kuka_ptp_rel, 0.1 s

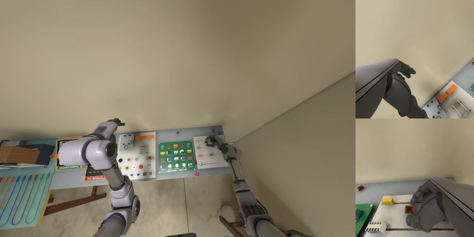R joints -7 13 81 50 -38 8, 430 -259 25, 9 64 -77, 95 -27 -12, 15, tips 15 26 124, 22 67 125, 5 44 75, -11 40 66, -27 38 59. L joints 8 -1 139 2 -106 -9, 428 265 373, 7 6 -100, -99 15 -6, 96, tips 15 12 123, 26 -105 124, 5 -106 125, -16 -106 122, -40 -102 103. Torso joints 738. Base. Head -6 64. Camera 221 -6 930, 43 -4 -90, -10 -100 0

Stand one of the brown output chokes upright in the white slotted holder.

R: GRIP(10.9)
R: SET_thumb({thumb_x 0.0, thumb_y 2.2, thumb_z 0.0})
R: SET_index({index_x 0.4, index_y -2.6, index_z 0.3})
